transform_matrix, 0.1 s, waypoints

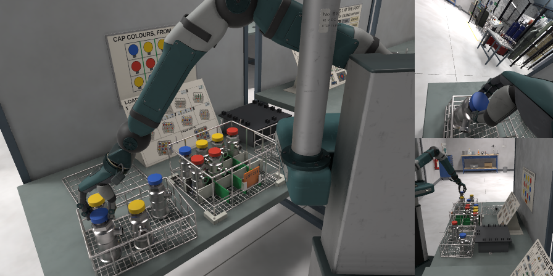R 7 647 935, -12 1 -99, 11 99 0, 38, tips 15 19 124, 25 72 126, 6 71 125. Base. Camera -559 307 1443, 88 9 -46, 7 -100 -6
matrix: -0.988 0.106 -0.116 0.007 0.105 0.994 0.010 0.647 0.117 -0.002 -0.993 0.935; gripper: 0.038; thumb: 0.015 0.019 0.124; index: 0.025 0.072 0.126; middle: 0.006 0.071 0.125
base: 0.000 0.000 0.000

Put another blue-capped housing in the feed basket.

matrix: -0.989 0.097 -0.108 0.008 0.097 0.995 0.009 0.647 0.108 -0.001 -0.994 0.999; gripper: 0.023; thumb: 0.017 0.041 0.119; index: 0.023 0.060 0.123; middle: 0.006 0.063 0.123
base: 0.000 0.000 0.001
